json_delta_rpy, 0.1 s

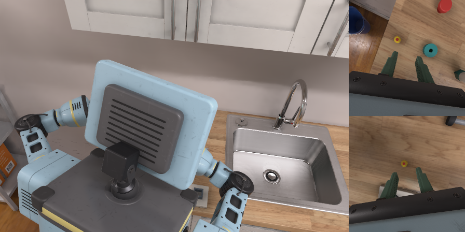R 417 91 71, 23 21 -95, 67 -74 0, 41. L 490 378 77, 29 15 -95, 48 -88 1, 41. Base. Camera -195 -261 1040, 64 31 -70, 45 -89 2

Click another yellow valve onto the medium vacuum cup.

{"right": {"position": {"x": -0.2, "y": 1.0, "z": -0.2}, "rotation": {"roll": 0.1, "pitch": 0.1, "yaw": 0.3}}, "left": {"position": {"x": 1.4, "y": 10.4, "z": -2.4}, "rotation": {"roll": -0.1, "pitch": 0.0, "yaw": 0.9}}}
